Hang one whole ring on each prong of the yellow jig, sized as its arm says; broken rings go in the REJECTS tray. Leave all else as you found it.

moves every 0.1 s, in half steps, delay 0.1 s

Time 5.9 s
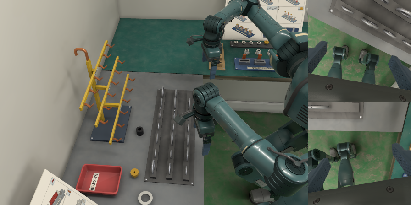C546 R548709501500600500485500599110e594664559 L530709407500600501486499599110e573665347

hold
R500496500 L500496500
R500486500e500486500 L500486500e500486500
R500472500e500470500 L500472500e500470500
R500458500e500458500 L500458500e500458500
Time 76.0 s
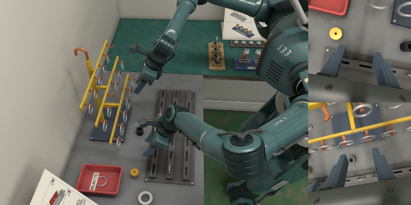C546 R477697458450586505510500599043e535630520 L485720405450587505510500600051e544641342

R561578475 L564514471
R561580473 L564514471
R559576474 L561512473
R557572476 L557512474
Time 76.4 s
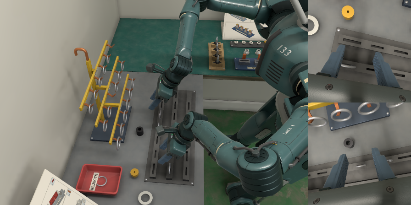C546 R490713452450587505510500600043e533637515 L498723399450587505510500600051e552643333

R546558481 L547510479
R536542486 L536508484
R519522492 L519504492
hold
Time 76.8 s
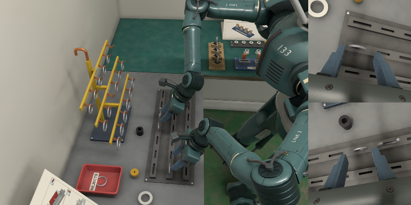C546 R498724449450587505510500600043e532642512 L507725395450587505510500600051e556645329

hold
hold
R478530502 L484528502e482506514
R459558505e499522494 L467556504e471518525
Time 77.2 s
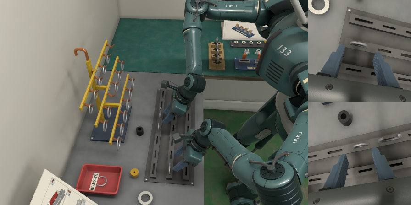C546 R498727448450587505510500600043e531644511 L507727395450587505509500600051e556645330

R459566505e500542486 L465562504e471524525
R470550503 L475546503
R484532500 L486528502
R492516501 L492514501
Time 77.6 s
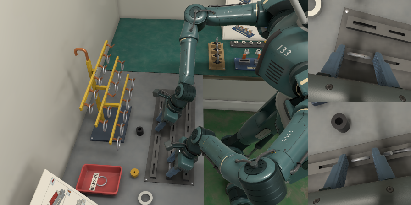C546 R491738449450587505510500600043e531651509 L501737396451587504509501600051e551650334

hold
hold
R500502502500502500484 L500500500500500500485
hold
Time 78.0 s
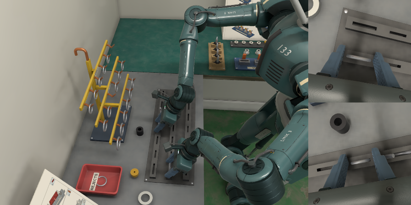C546 R490738449450587505510500600043e531651509 L500738396450587504510500600051e550650335

hold
R498502500
R498498500 L500498500
R498486500 L500488500500500500494
R498468500 L500472500
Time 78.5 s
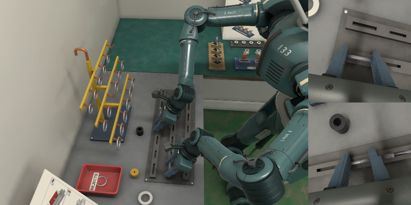C546 R491738449450587505510500599033e531651508 L500738396450587504510500600041e550650335

R498444502 L498448500
R497424506500498500500 L496430504
R488410519 L484420516
R474406533 L472420533
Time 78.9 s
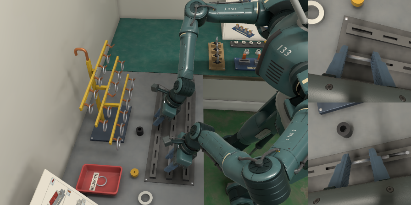C546 R490725450450587505510500600033e532641513 L500726396450587505510500600041e552643333

R462414550 L458432550e465458540
R455424561 L447446560
R450430567 L442456568
R448430567 L442458570
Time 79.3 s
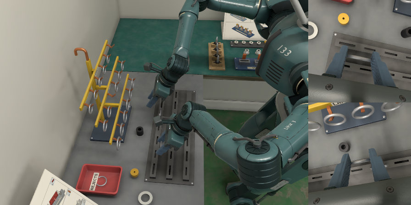C546 R483709459450587505510500600033e534634522 L492713405451587505510500600041e546637340

R448430569 L440458570
R450432569 L440458570
R450432569 L442460570
R450432569 L442460570
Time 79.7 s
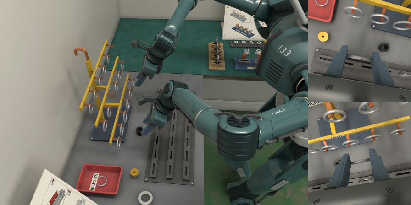C546 R471693475450587505510500600033e540627534 L478703422451587505510500600041e536633358

R450430569 L442460570
R450430567 L442460570
R452434565 L444460566
R455438559 L447462562
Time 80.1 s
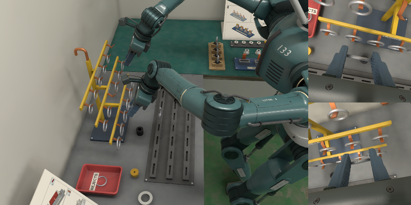C546 R461678490451587505510500599033e542624538 L465695436451587505510500600041e530632374

R462450550 L456468551
R472464537 L468478537
R486480521 L484488520
hold
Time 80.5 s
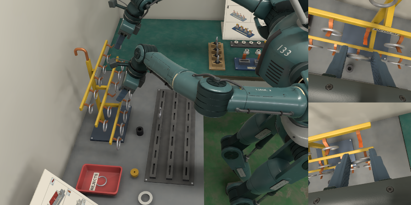C546 R454669499451587505510500599033e543623538 L457689446451587505510500600041e529632384

hold
hold
R480512502 L480510502
R463526504 L461522504
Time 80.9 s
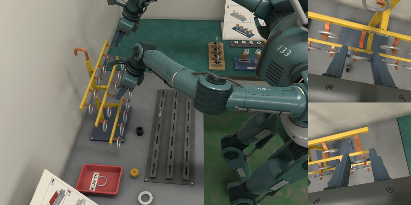C546 R453668500450587505510500599033e543623538 L457689446450587505510500600041e529632385

R462538502 L459536505
R470536503 L469540505
R484526502 L484530502
R494516501500500500510 L494518501500500500510
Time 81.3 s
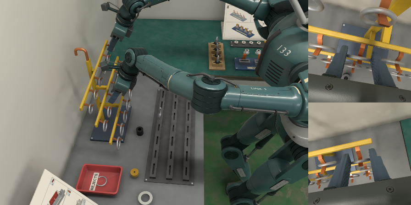C546 R446675500451587505510500599033e539627533 L449695447451587505510500600041e528638391

R498506500500500500507 L498508500500500500507
hold
L500500500
R502500498 L504498500
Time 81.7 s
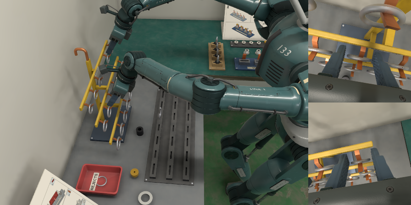C546 R445677500451587505510500599040e539629532 L448698447451587505510500600048e528640392

R514496498e509486511 L518494498
R528490499 L539488494
R547482497 L563482493
R561480497500500500540 L583486497500500500512
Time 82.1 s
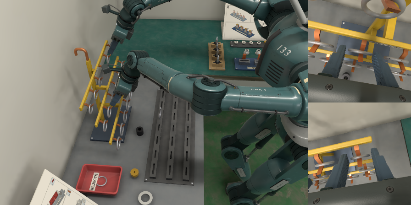C546 R449676500450587505510500599040e541625537 L454696447450587505510500600048e528636386

R568482502500500500540 L587512510
R572486508500500500540 L586544524
R570492518500500500540 L581564531e497510512
R572498524500498498540 L577568535e496514522
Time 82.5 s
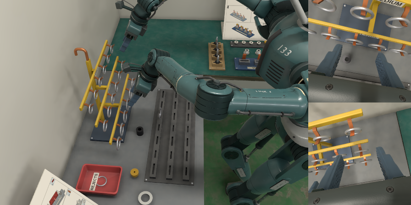C546 R462672500450586505510500599062e547622545 L470699449450587505510500600060e529633381

R571500528500500498539 L575568535
R569500528 L575568533
R567502528502500500500 L575566533
R563502527 L567562530
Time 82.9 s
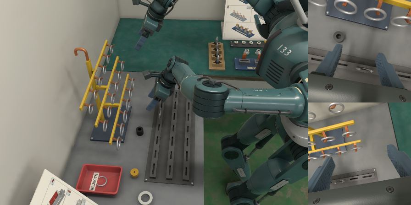C546 R477672505450587505510500599098e557621556 L486713456450587505510500600060e528638386

R552502522 L555550526
R538500516 L542538519
R521502508 L523520511
hold
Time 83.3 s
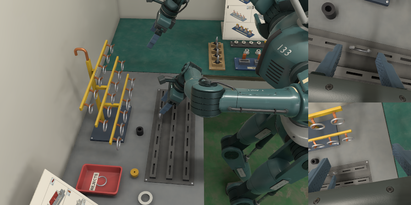C546 R489672510450586505510500600110e565623564 L498725462450587504510500600060e527644393

hold
R500500500
Re502492498 L496504500
L484526502
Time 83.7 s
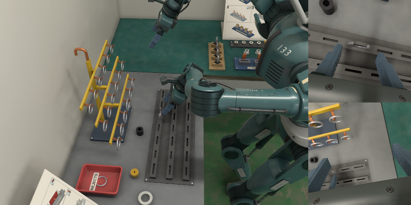C546 R489673510450587505510500600110e565622564 L498725462451587505510500600060e527644393

L472548503
L472552503
L477540503
L486524502
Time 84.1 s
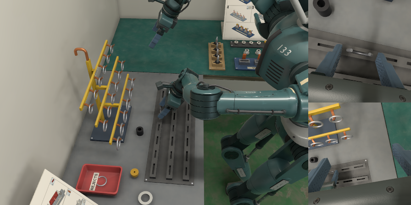C546 R489673510450587505510500600110e565622564 L494733462451587504509500600060e528649395

L492514501
hold
hold
L500500500502502500485
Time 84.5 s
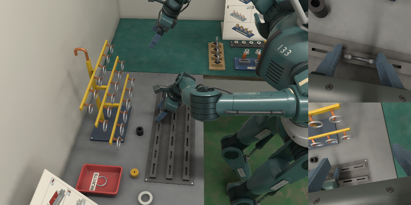C546 R489673510450587505510500600110e565622564 L492737463451587504509500600060e528652396

hold
L500500500500500500500
hold
L500496500
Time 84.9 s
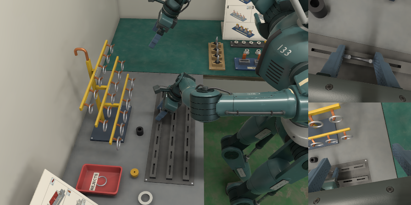C546 R489673510450587505510500600110e565622564 L492737463451587505510500599051e528652396

L500484500500500500494
L500468498
L498444496
L496426485
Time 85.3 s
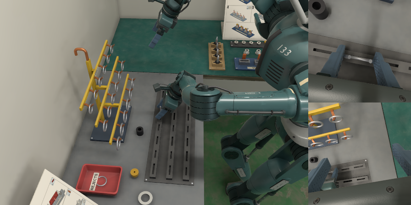C546 R489673510450587505510500600110e565622564 L492732463451587505510500599051e527648394

L487426458
L480444425
L473470404
L472492394
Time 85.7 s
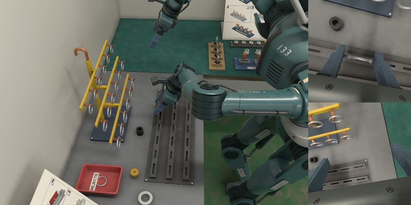C546 R489673510450587505510500600110e565622564 L489719454450587505510500599051e528640385

L470502392
L470502390
L470502392e530490417
L470502392e533490423
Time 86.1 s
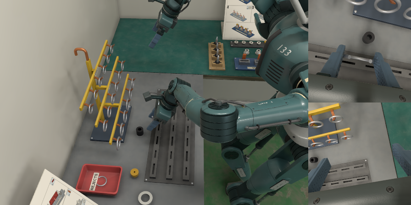C546 R489673510450587505510500600110e565622564 L484718432451587506510499599051e532638365

L470502392e537494426
L470502390e538496432
L470502390
L468502394
